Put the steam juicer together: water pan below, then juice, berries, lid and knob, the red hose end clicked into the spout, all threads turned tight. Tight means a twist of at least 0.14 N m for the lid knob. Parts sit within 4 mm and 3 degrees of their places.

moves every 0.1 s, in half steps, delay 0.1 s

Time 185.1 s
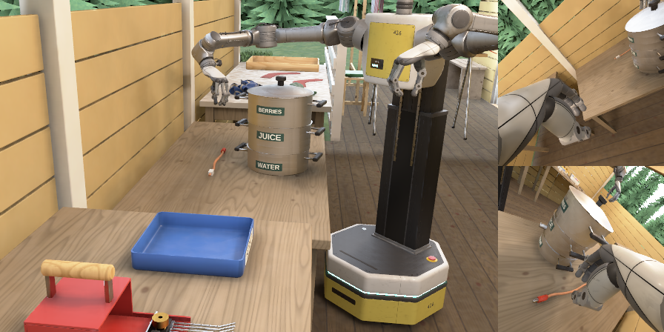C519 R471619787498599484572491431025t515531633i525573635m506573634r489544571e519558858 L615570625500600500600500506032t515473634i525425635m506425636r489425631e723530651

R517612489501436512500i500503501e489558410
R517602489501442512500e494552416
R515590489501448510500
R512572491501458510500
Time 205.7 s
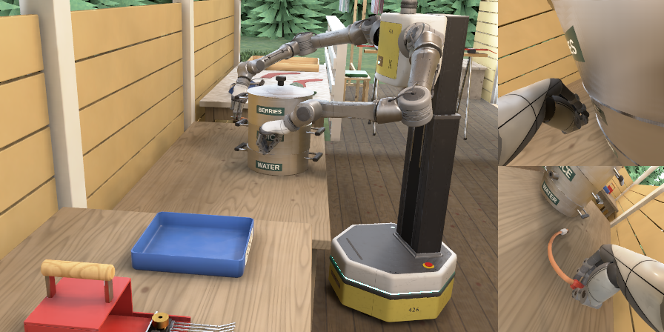C519 R490644853482598503493502400013t516534634i525563636m506563635r489546560e570565916 L519640707486593533595522478000t518451633i526443635m507447634r489445631e635588660

R539494484500444498500t502532487 Lt500502500i499500500m499499500
R547494478500444498500t502532487
R552494469502446498500t502532487e483500477
R560492459502446498500t502532487e483498477
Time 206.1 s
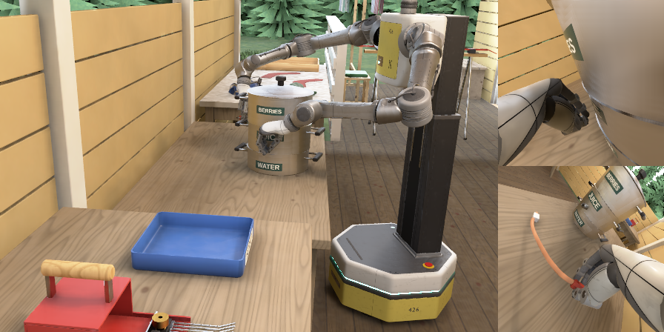C519 R498643849482598496532502405013t516534634i525563636m506563635r489546560e569566913 L519640707486593533595522478000t518454633i525442635m506446635r489445631e635588660

R564492451502446498500t502532487e483502475
R569494444500452498500t502532487e485502479
R571492438500458500500t501532487e485504479 Li500502500
R571492436500462500500t501532487
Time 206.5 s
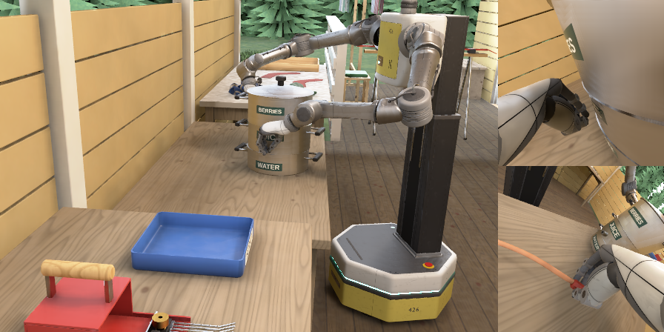C519 R512642838484598491563503422013t516534634i525563636m506563635r489546560e567566910 L519640707486593533595522478000t518454633i525442635m506446634r489445631e635588660

R569494436500466498500t501529489i497484493m500488494 Li500502499
R567496436500472498500t500524491i498486494m500490495r500501500 L502498502t500498500i499502499
R567496434502474500500t499522492i498487495m500491496
R567494434500478500500t499523492e482504471
